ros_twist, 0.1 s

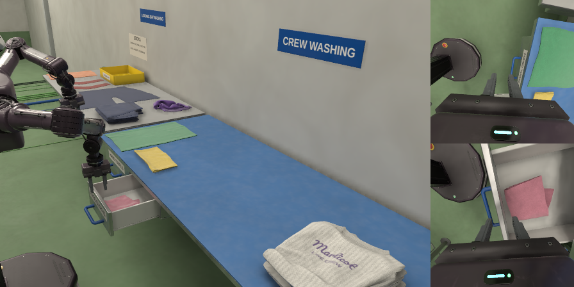R 364 -254 820, 1 0 -100, 99 -13 1, 45. L 417 192 992, 14 0 -99, 99 -2 14, 25. Base. Camera -20 -1670 1629, 53 75 -39, 82 -57 2

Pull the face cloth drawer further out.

right_twist: {linear: {x: -0.002, y: -0.001, z: -0.017}, angular: {x: 0.01, y: 0.00, z: 0.29}}
right_gripper: {position: 0.045}
left_twist: {linear: {x: 0.000, y: 0.000, z: 0.000}, angular: {x: 0.00, y: 0.00, z: 0.00}}
left_gripper: {position: 0.025}
cmd_vel: {linear: {x: 0.000, y: 0.000}, angular: {z: 0.00}}
